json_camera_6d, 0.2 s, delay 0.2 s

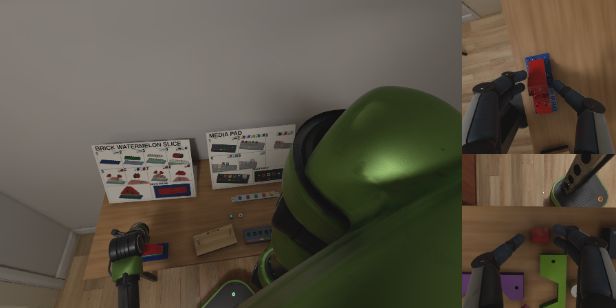R 373 314 899, 6 87 49, -97 16 -17, 44, tips 0 -31 145, 12 30 146, -12 30 147. L -365 360 807, -34 63 70, 14 -70 70, 40, tips 0 29 145, 12 -27 146, -12 -30 146. Base. Camera 1814, 0 -61 -79
{"right": {"position": [0.373, 0.314, 0.899], "rotation": [0.221, 0.465, -0.857, -0.973, 0.159, -0.166], "gripper": 0.044, "thumb": [0.000, -0.031, 0.145], "index": [0.012, 0.030, 0.146], "middle": [-0.012, 0.030, 0.147]}, "left": {"position": [-0.365, 0.360, 0.807], "rotation": [-0.929, -0.338, -0.148, 0.145, -0.702, 0.697], "gripper": 0.040, "thumb": [0.000, 0.029, 0.145], "index": [0.012, -0.027, 0.146], "middle": [-0.012, -0.030, 0.146]}, "base": [0.000, 0.000, 0.000]}

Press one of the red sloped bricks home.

{"right": {"position": [0.372, 0.314, 0.899], "rotation": [0.221, 0.465, -0.857, -0.973, 0.159, -0.165], "gripper": 0.044, "thumb": [0.000, -0.032, 0.145], "index": [0.012, 0.029, 0.146], "middle": [-0.012, 0.030, 0.147]}, "left": {"position": [-0.365, 0.345, 0.788], "rotation": [-0.930, -0.338, -0.147, 0.144, -0.702, 0.698], "gripper": 0.042, "thumb": [0.000, 0.030, 0.145], "index": [0.012, -0.028, 0.147], "middle": [-0.012, -0.030, 0.146]}, "base": [0.000, 0.000, 0.000]}
